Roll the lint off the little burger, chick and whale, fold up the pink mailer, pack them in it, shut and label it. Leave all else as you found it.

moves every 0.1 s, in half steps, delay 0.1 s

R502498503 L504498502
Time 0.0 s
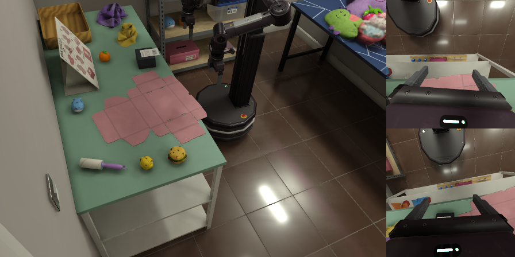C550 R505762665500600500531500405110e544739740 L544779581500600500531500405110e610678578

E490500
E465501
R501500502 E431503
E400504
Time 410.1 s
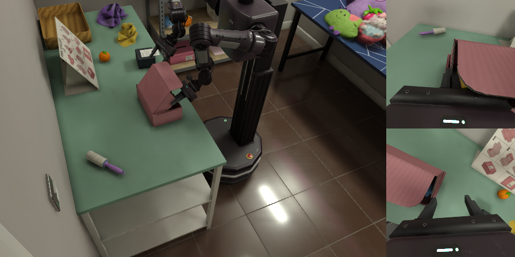C550 R459767602444579475426466557076e482682685 L485783532422548461453497588002e519684533

R496394465528464471500e508434466
R502392455516464468500e514430463
R505394450507462464500e513442464
R510398443495460461500e512450464
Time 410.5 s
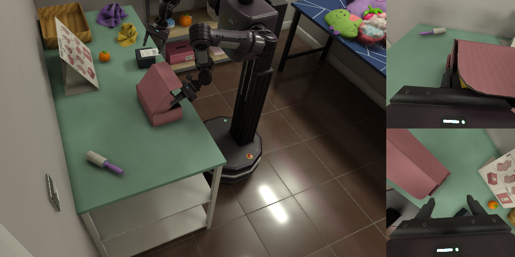C550 R457744596469593482407474526080e485668681 L485783532422548460453497588002e519684533

R516408433486456457500e505462459
R526434415475452456500e487488451
R535470404471452457500e468518442
R542516405475458463500e457540438
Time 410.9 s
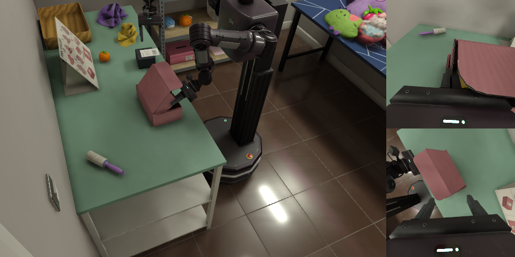C550 R460725582507595469400505494080e486660673 L485783532422548460453497588002e519684533

R546552409481466470500
R549572419490476478500
R547580429498484484500
R546584431501488487500
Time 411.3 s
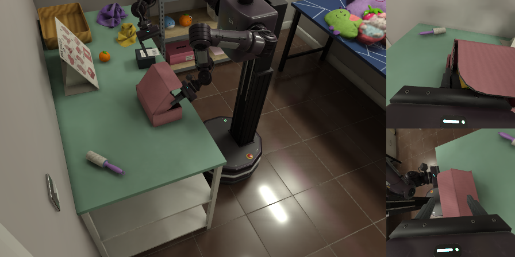C550 R468733562538585462409525466080e478669658 L485783532422548460453497588002e519684533

R542584433501494492500
R539586445502498496500
R536582459
R528570482
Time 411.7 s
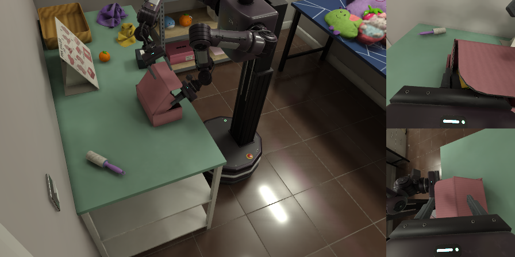C550 R476750549546582466414532461080e474679643 L485783532422548460453497588002e519684533

R522552501 L504498502499500502524
R512526507
hold
R502500501
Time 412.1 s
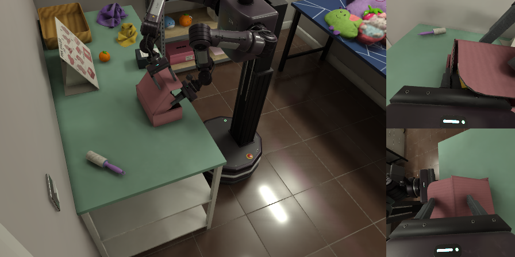C550 R481764546546582466414532461079e473685641 L485783532422548460453497588002e519685534

hold
hold
hold
hold
L504500500501502498500
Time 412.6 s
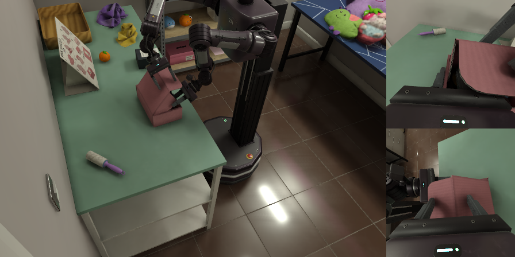C550 R481764546546582466414532461080e473685641 L485783532421548460453497588026e519685534

L512500503504508491500
L518496508507516484500e533430445
L525490513508518482500e543422438
L532484516505516483500e544436445
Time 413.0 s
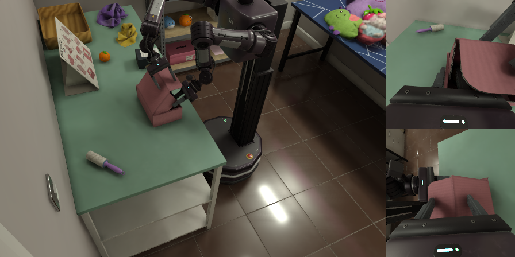C550 R481764546546582466414532461080e473685641 L487783532423554466459497591026e522678528

L538482519504512486500e537460451
L535482515505508489496e536476448
L527488503506508487500e552474431
L519492491506508485500e580480397
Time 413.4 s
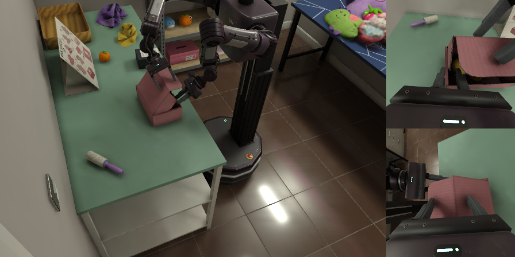C550 R481764546546582466414532461080e473685641 L494780535426563475467498594026e530669516

L513492486506510485500e606506372
L513492486508512486500e612522383
L512490488508512486500e604520412
L512490488506512485500e587514440
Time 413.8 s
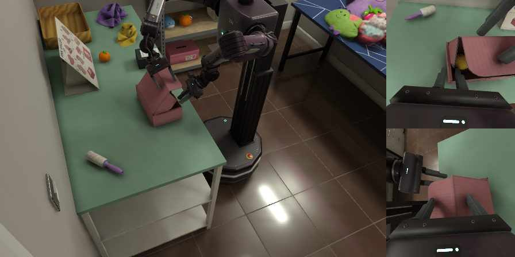C550 R481764546546582466414532461080e473685642 L497778532432572484473496596022e550669492

L511492490506512485500e576512457
L511490485509514484500e589520456
L511482474514522482500e619534454
L512476468519528482500e629544460
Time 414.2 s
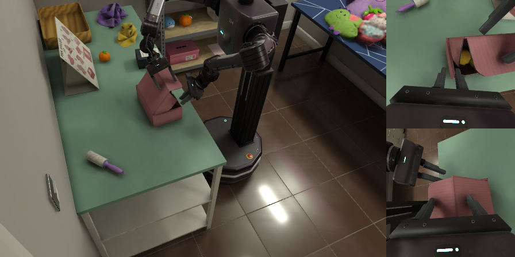C550 R481764546546582466414532461080e473685641 L499776529440580494481493598022e570672480

L514474467521530483500e610550474
L502474461525538487500e586560483
L481472448536554494500e553560488
L462472442541564507500e506546492
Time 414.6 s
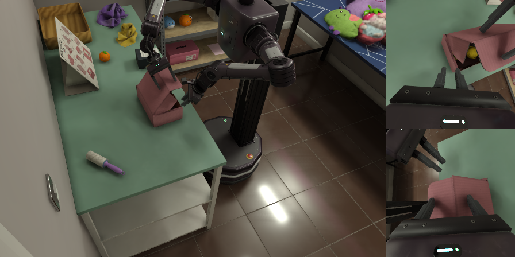C550 R481764546546582466414532461080e473685641 L500771521451585521504478597022e595683474

L447476446539566519500e450530495
L442484453537566529500e414526497
L443488455536564538500
L448492460529556543500
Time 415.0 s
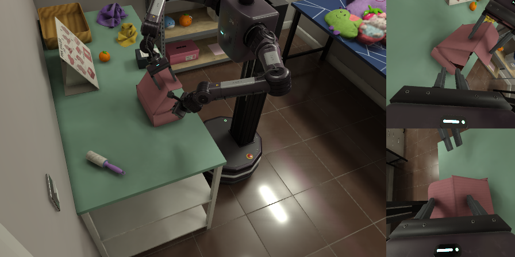C550 R481764545546582466414532461080e473685641 L490766508464567565551456574022e589692472

L451502463522548545500
L452510466517544545500
L449534493503534543500
L440566526488518543500
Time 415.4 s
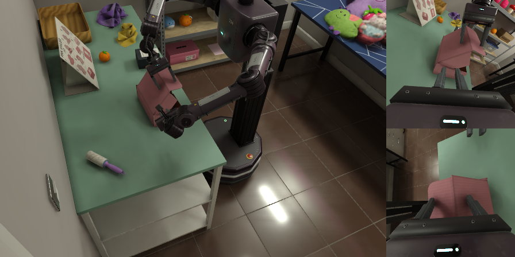C550 R481764545546582466414532461080e473685642 L478767499477543588587468538022e565698477

L438586547473498532500
L441594550462478518500
L439590550470476509500
L434582550486486503478
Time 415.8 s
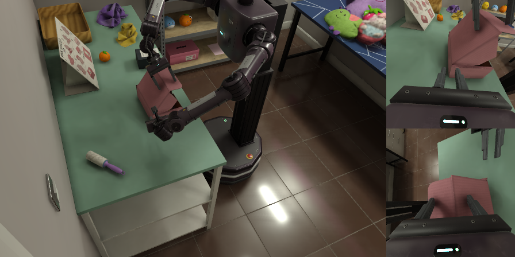C550 R481764545546582466414532461080e473685642 L465785507469551580592496538022e556706481

L452564549
L482542547
L502526540
L508520541
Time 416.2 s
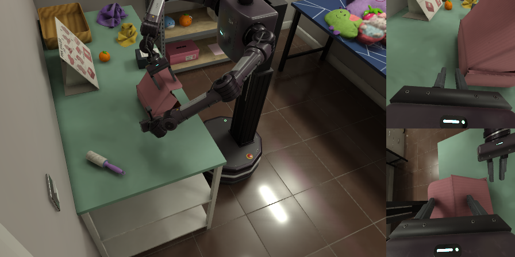C550 R481764546546582466414532461080e473685642 L455799517464555575590499543022e548715488

L507514529
L503504514
hold
hold
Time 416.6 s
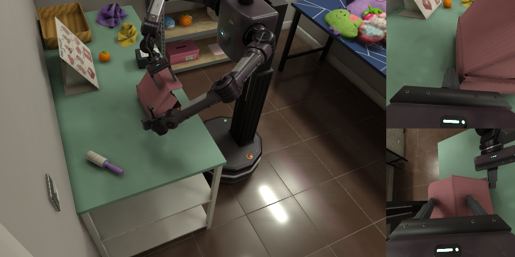C550 R481764546546582466414532461080e473685642 L456803523464556575590500544000e548717488

hold
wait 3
R500500504
R499500506 L501496503
hold
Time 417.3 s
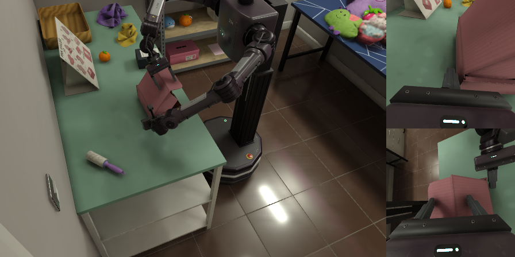C550 R481764546546582466414532461080e473685642 L456803523464556575590499544000e548717488

hold
R503502503499500502497
R513514510494496513497 L508498501500496500500
R523526517487490525500 L513498501500492500500
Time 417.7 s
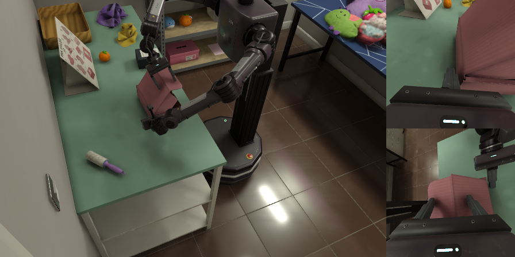C550 R481764546544583465413530461080e473685642 L455803523463556575590499544000e548717488

R527532518483492534500 L510496502499492502500
R524532515481498538500 L505496504
R516526509482500536500 L501498503500500500500
R507518505483500534496
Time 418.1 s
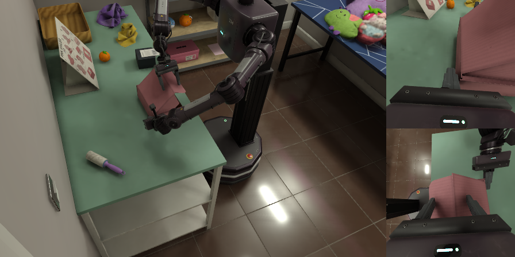C550 R486771549524587456411502455077e472686651 L457802523460556573588500548000e551716486

R499514502483500534500
R497514501483500534494
R496512498484500532500
R496512498484500532493e499508502
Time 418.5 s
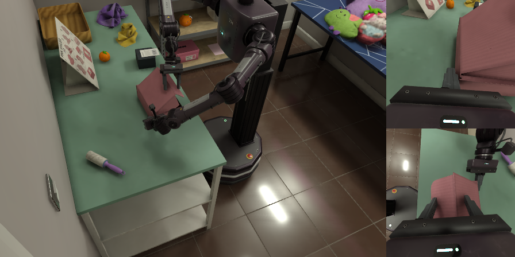C550 R486774549502584445414474456067e472687656 L457803523460556573588500548000e551716486

R495514498483500534500
R496516498481500538493
R496518498479500539500
R496518500479500537496 L503498503
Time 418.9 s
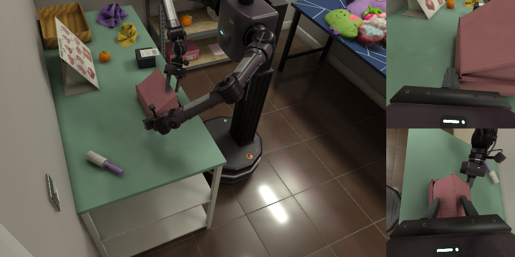C550 R486777549484575436423450460054e472690657 L457803523460556573588500548000e551716486

R496514500485502529500
R497510501491502520497
R500512500492500518500
R504520502490500518500
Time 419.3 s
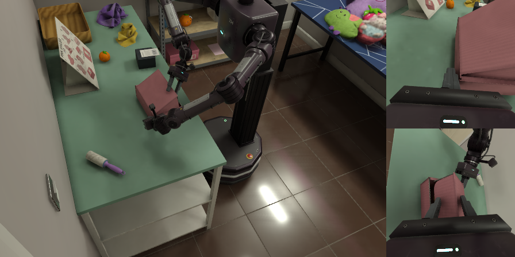C550 R486780549468562428437430468048e471697657 L457802523460556573588500548000e551716486

R504522502491500516500
R504522502494500513500
R502512501503500493500e499494493
R503502499512498473500e501474512 Le494504504
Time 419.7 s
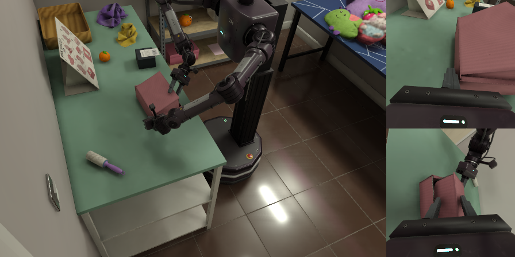C550 R487784549462555425444422472048e471701653 L457802523460556573588500548000e551716486

R498492499518500464500
R500492500524500456500
R502492501529500443500
R507492505533500434500
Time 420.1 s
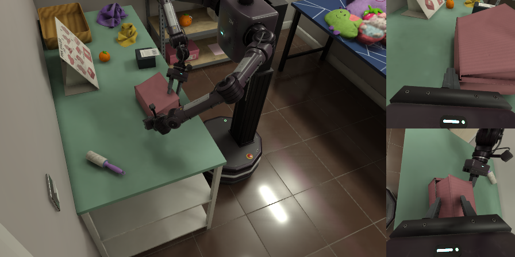C550 R487784549479571433427443463048e471695656 L457803524460556573588500548000e551716486

R506494507524500456500
R505496504509500484500
hold
R503500503500500500500
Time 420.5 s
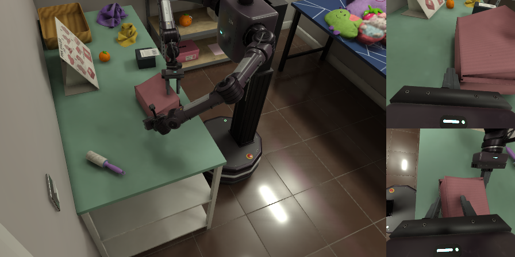C550 R488783550504584446413476456048e472692654 L457803523460556573588500548000e551716486

hold
hold
R498502504512494477500
R499504506525490452500
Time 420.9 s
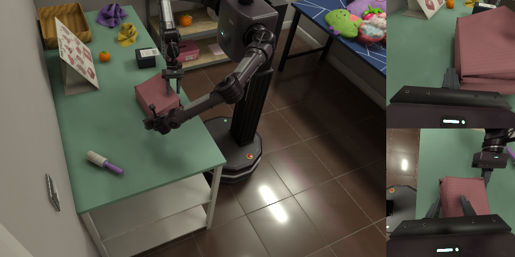C550 R488783550506585447413478455048e472692654 L457802523460556573588500548000e551716486

R509508510531494444500
R519516512530498446500 L502496496
R519524511521500463500 L503482473500498500500
R512530507510500482500 L504466447500494500500
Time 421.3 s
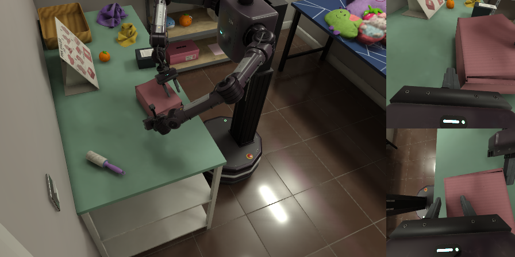C550 R489785552541584466415522452048e471694646 L457802522460556573588500548000e551716486

R508530506 L505458434500494500500
R505526502 L507458440498494499500
R504516502 L513454464
R503504503 L526448492
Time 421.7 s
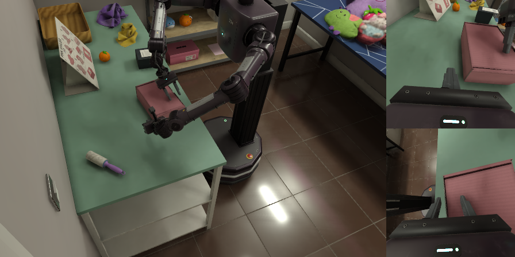C550 R490790552545583468416527453047e471698643 L458795510457556571586500552000e555711482

R503484503 L531448505
R501462503503500499500 L530452507
R500448500 L519468506
R501450503
